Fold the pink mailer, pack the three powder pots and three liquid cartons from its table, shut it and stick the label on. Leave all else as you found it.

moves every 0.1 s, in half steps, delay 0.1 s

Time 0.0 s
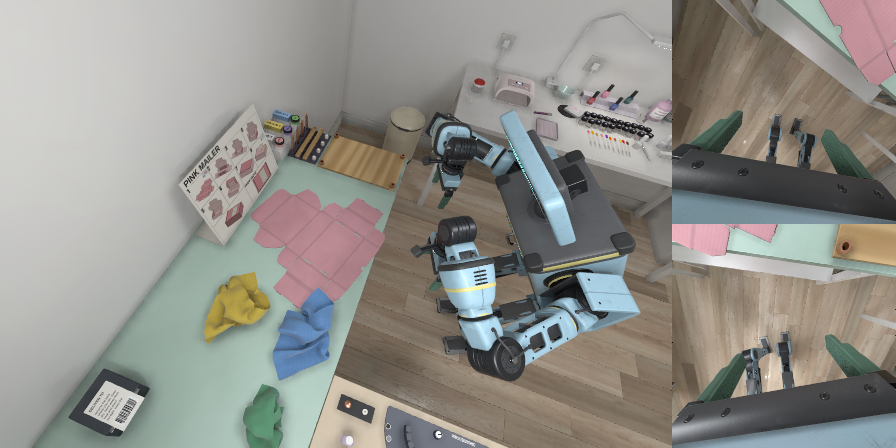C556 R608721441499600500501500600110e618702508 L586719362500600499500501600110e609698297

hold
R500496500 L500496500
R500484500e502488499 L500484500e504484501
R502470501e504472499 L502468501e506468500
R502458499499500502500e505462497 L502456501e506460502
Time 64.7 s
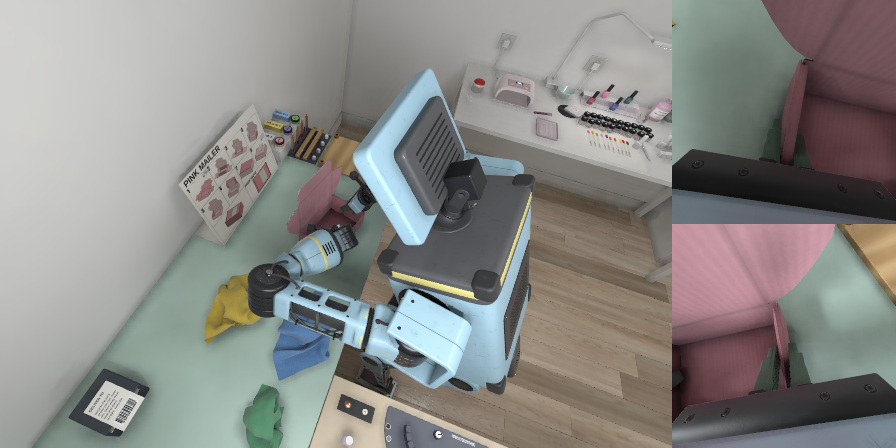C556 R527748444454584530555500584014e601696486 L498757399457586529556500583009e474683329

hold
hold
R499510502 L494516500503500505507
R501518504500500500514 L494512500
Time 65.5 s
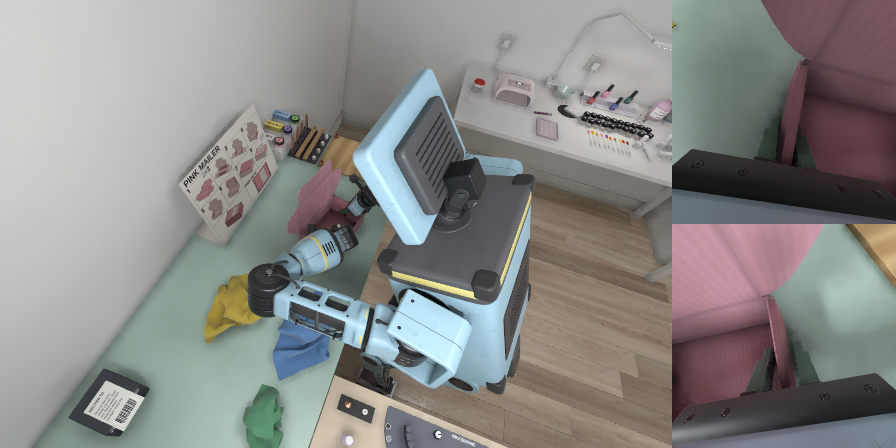C556 R527753445454584530555500583027e602698485 L498757399457586529556500583016e474683329

R501514502
hold
hold
hold
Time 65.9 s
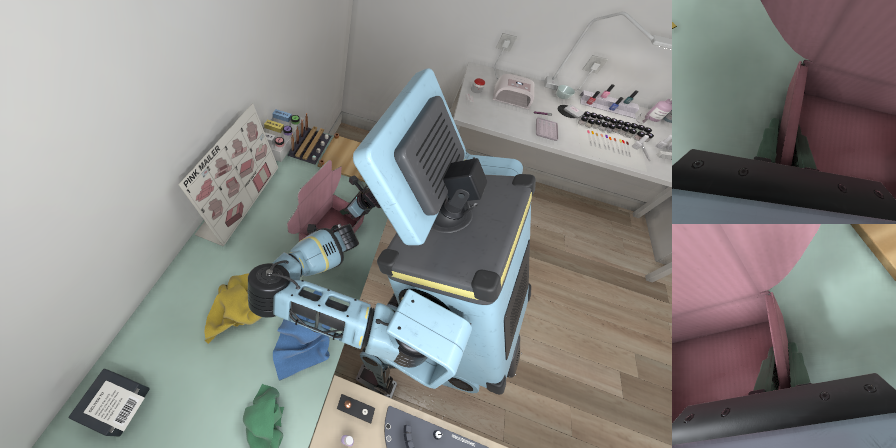C556 R527754445454584530555500583014e602699485 L498757399457585529556500583016e474683329

hold
R501508502500500500493
R499508502500500500493
R499508502500500500494
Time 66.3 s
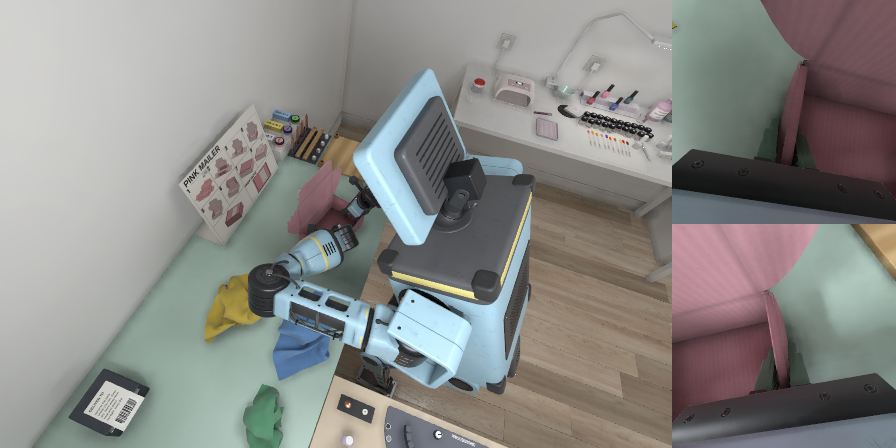C556 R527755445454584531556500583010e602700485 L498757399457585529556500583016e474683329

R498508499498498499495
R498510499498498499495
R498516499
R498518499
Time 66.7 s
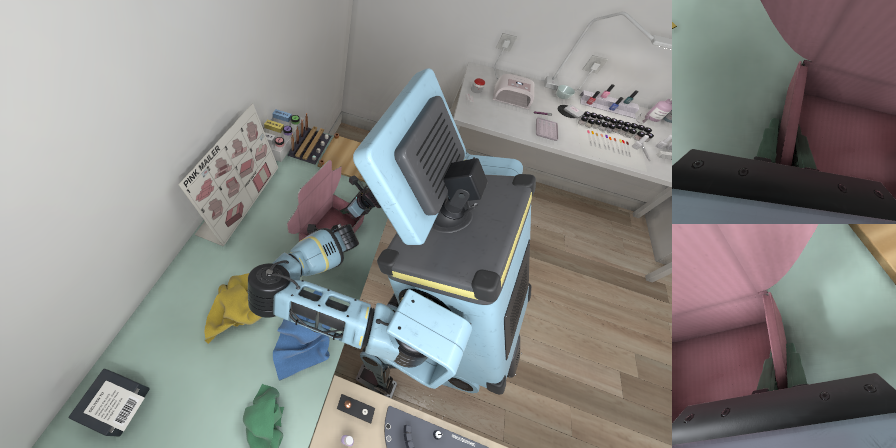C556 R527755445455584531556499583009e602700485 L498757399457585529556500583016e474683329

hold
L496514499
hold
hold
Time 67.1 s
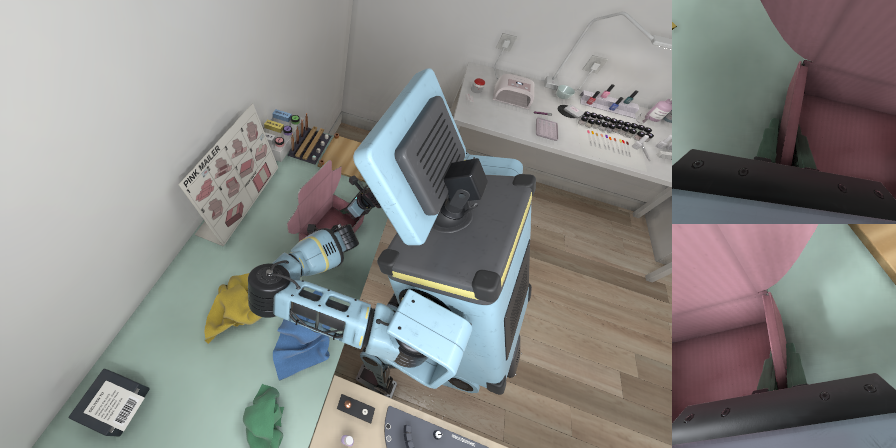C556 R527755445455584531556499583009e601700485 L498757399456585529556500583016e474683329

R498522499498498501515
R498524499498498501504
hold
hold
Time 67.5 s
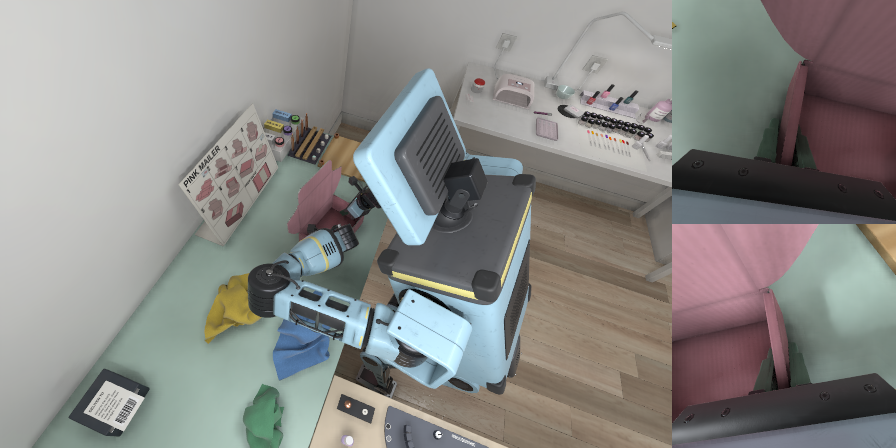C556 R527756444455584530555500583014e602700485 L498757399457585529556500583016e474683329

hold
R499512502502500501493
R499508502502500501493
R498506499501500502495
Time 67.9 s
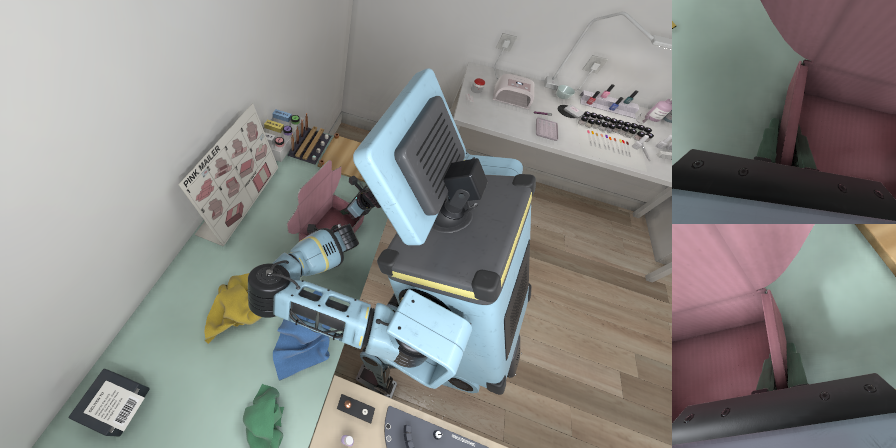C556 R527756445455584530555500583009e602700485 L498757399457585529556500583016e474683329

R498508499499500502495
R498512499e500500500
R498516499
R498518499
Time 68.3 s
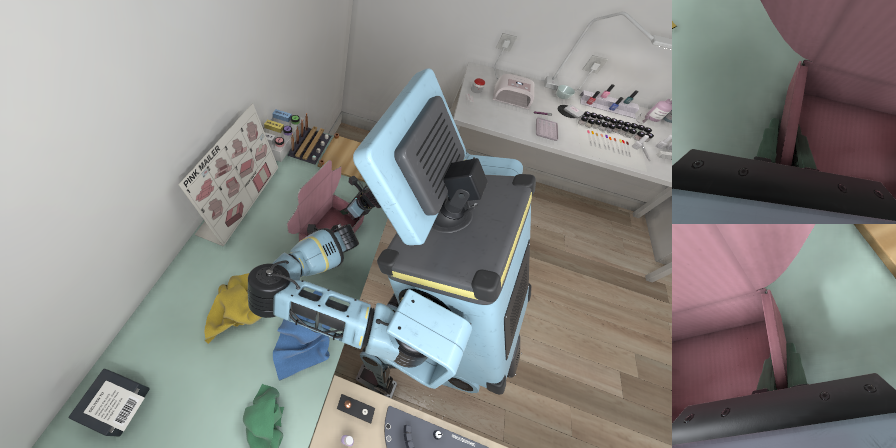C556 R527756445456584530556499583009e601700485 L498757399457585529556500583016e474683329

hold
hold
R498520499499500502515
R498522499499500502504
hold
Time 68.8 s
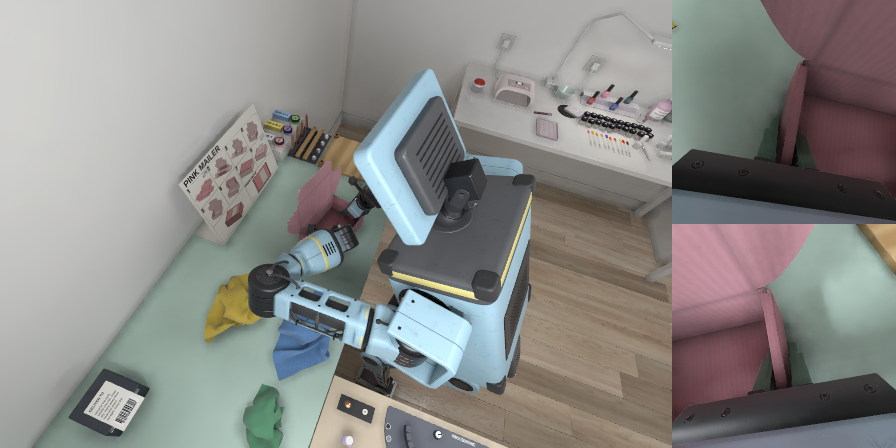C556 R527756445456585530555500583022e601699485 L498757399457585529556500583016e474683329

hold
hold
R504462499503506503540 L501466496500500500514e498474499
R513408500502514501540 L507420490497500497500e493444490
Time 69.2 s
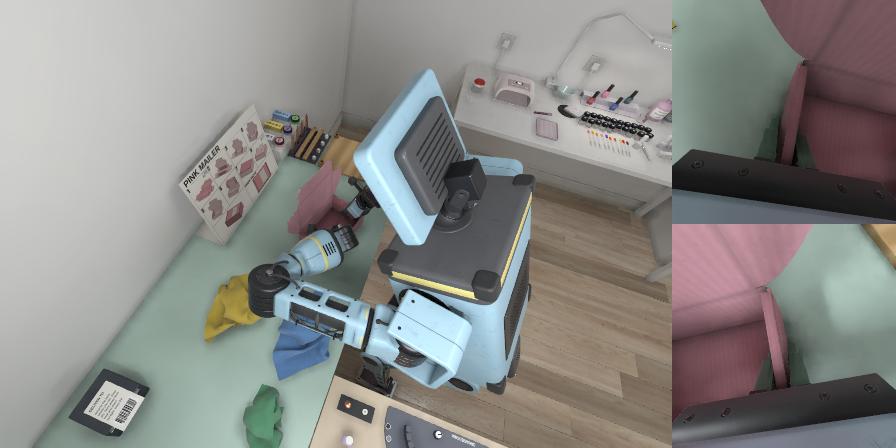C556 R527756444457585529556500583013e601699485 L498757398457586529556500583017e474683329

R519374514501522502540 L509392478495500494500e489428474
R532378532502530501540 L506400458493500490500e490434457
R545392559502540501540 L495424432488500484500e484448427
R554404580502548501540 L483444408485500481500e482462399
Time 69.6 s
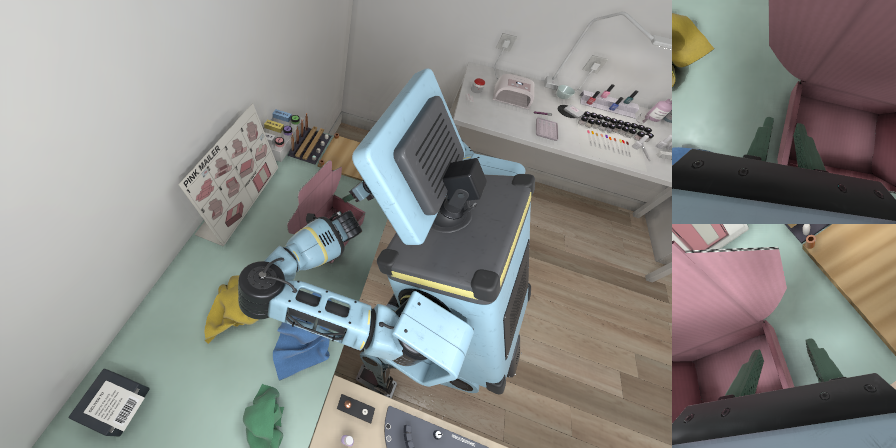C556 R533731449462585537570500571067e601690487 L499736392463589525556500583030e472670323

R559412590502552501536 L481456394485500479500e485474381
R556418585504550499500e552450509 L484460399485500479500e491478387
R537446552502532499500e530458503 L489474438e500486429
L495492480495498494500
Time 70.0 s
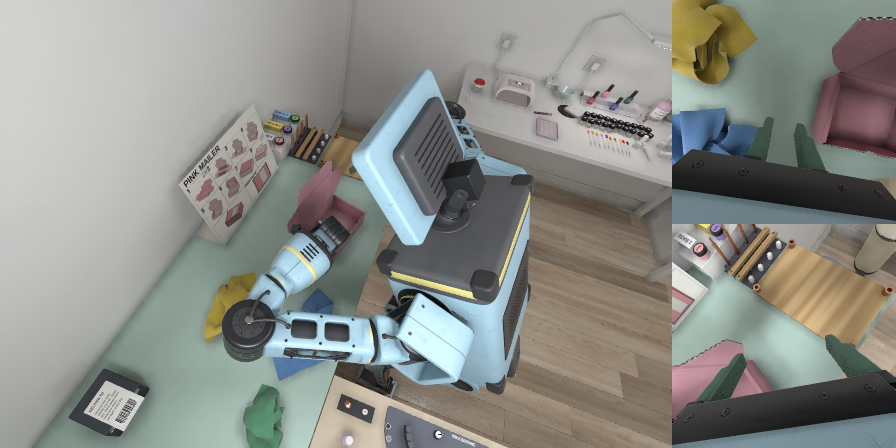C556 R544712466477584549591500542110e612679490 L496726371476596516555500583030e469663300

R501502504
R499500502 L499500502500500500500
hold
hold
